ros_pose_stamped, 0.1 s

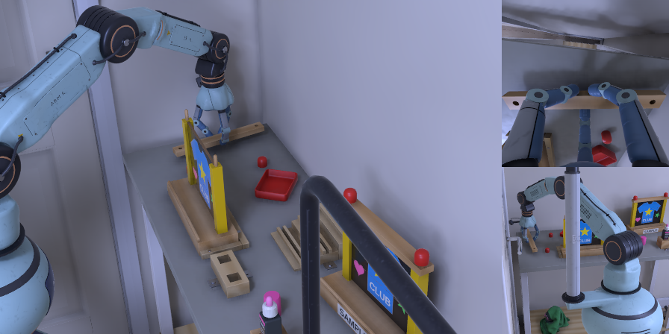R 532 346 34, 1 1 -100, 92 -39 1, 28, tips 0 -20 145, 15 5 144, -26 14 146. Base. Camera 58 -1476 1100, 25 81 -53, 95 -32 -5
pose: {position: {x: 0.5322, y: 0.3457, z: 0.0340}, orientation: {x: -0.833, y: -0.553, z: -0.007, w: 0.001}}
gripper: {position: 0.0278}
thumb: {thumb_x: 0.0000, thumb_y: -0.0199, thumb_z: 0.1446}
index: {index_x: 0.0146, index_y: 0.0055, index_z: 0.1444}
middle: {middle_x: -0.0265, middle_y: 0.0144, middle_z: 0.1460}
base: {forward: 0.0000, left: 0.0000, turn_left: 0.000}

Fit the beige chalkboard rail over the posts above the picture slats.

pose: {position: {x: 0.5359, y: 0.3215, z: 0.0740}, orientation: {x: -0.782, y: -0.623, z: -0.007, w: 0.001}}
gripper: {position: 0.0128}
thumb: {thumb_x: 0.0000, thumb_y: -0.0176, thumb_z: 0.1437}
index: {index_x: 0.0088, index_y: 0.0056, index_z: 0.1422}
middle: {middle_x: -0.0173, middle_y: 0.0100, middle_z: 0.1430}
base: {forward: 0.0001, left: 0.0000, turn_left: 0.000}
